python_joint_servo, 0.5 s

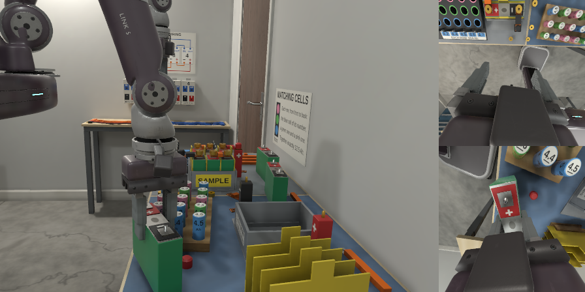R joints -15 45 29 88 0 19 -107, 440 -87 99, -1 0 -100, 84 54 -1, 39. L joints 35 8 17 113 0 42 -35, 331 377 329, 0 0 -100, 0 -100 0, 94. Torso joints 823. Base. Camera 568 -567 349, -5 98 -21, 100 6 3
right.servo_j([-0.263, 0.783, 0.504, 1.535, -0.004, 0.329, -1.874])
right.gripper.move(0.039)
left.servo_j([0.610, 0.138, 0.300, 1.975, -0.001, 0.730, -0.610])
left.gripper.move(0.094)
torso.move(0.823)
base.move(0.000, 0.000, 0.000)

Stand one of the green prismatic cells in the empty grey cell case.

right.servo_j([-0.273, 0.509, 0.426, 1.670, -0.004, 0.537, -1.842])
right.gripper.move(0.029)
left.servo_j([0.611, 0.139, 0.301, 1.975, 0.000, 0.727, -0.611])
